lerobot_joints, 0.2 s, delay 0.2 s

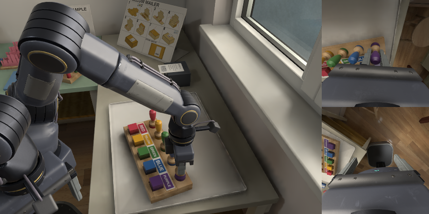R joints -58 35 -19 92 -5 68 43, 373 56 251, 0 0 -100, 0 -100 0, 110. L joints -19 47 -67 101 36 48 -12, 422 402 86, 0 0 -100, 71 -70 0, 24. Torso joints 484. Base. Camera 680 20 688, -50 59 -63, 77 64 -2
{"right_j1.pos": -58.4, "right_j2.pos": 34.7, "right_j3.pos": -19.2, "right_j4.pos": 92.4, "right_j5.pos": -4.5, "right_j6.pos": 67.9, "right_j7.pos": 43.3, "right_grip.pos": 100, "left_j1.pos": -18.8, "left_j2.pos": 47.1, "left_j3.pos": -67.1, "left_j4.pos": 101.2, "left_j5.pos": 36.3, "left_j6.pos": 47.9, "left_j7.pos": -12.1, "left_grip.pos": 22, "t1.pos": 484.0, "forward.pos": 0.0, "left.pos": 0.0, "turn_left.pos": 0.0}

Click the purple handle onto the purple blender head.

{"right_j1.pos": -58.4, "right_j2.pos": 34.7, "right_j3.pos": -19.2, "right_j4.pos": 92.4, "right_j5.pos": -4.5, "right_j6.pos": 68.0, "right_j7.pos": 43.2, "right_grip.pos": 100, "left_j1.pos": -17.8, "left_j2.pos": 47.7, "left_j3.pos": -66.0, "left_j4.pos": 101.3, "left_j5.pos": 37.0, "left_j6.pos": 46.9, "left_j7.pos": -12.6, "left_grip.pos": 12, "t1.pos": 484.0, "forward.pos": 0.1, "left.pos": 0.0, "turn_left.pos": 0.0}
